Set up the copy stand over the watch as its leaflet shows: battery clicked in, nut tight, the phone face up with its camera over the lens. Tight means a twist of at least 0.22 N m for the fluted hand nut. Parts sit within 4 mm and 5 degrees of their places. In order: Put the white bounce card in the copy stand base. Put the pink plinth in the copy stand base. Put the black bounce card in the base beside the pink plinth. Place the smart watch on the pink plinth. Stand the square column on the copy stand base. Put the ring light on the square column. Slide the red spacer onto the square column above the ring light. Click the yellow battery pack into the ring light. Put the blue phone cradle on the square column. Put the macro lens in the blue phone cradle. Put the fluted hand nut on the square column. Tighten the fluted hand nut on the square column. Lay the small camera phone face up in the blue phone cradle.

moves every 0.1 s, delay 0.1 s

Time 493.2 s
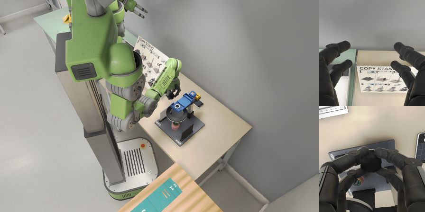C552 R520757478500600502584499554007t521489644i518512644m482513645r482484645e479701411 L469678590556569546563500423071t518543647i518457646m482456647r482543646e440692510

R522449488500485500500
R524451486500485500500
R528454483499485500500
R532459480499485500500
R536468478500486500500
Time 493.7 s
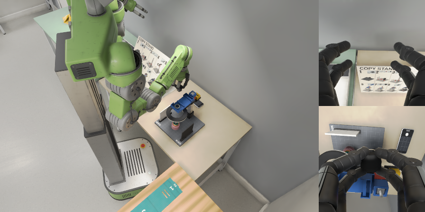C552 R532732471500600502567498574007t521489644i518512644m482513645r482484645e485691413 L469678590556569546563500423071t518543647i518457646m482456647r482543646e440692510

R540479476500487499500
R539491476500487499500
R535502477500488499500e517498498
R526505483500492499500e511498497
R512503491500496499500e505499498
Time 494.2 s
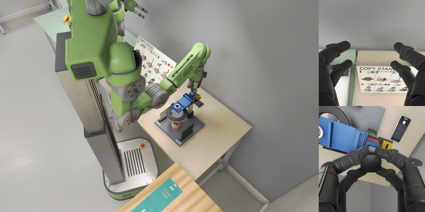C552 R551723460500600503547498588007t521489644i518512644m482513645r482484645e494686412 L470678590556569546563500423071t518543647i518457646m482456647r482543646e440692510

Re501501499
hold
hold
hold
R494501503499499500500
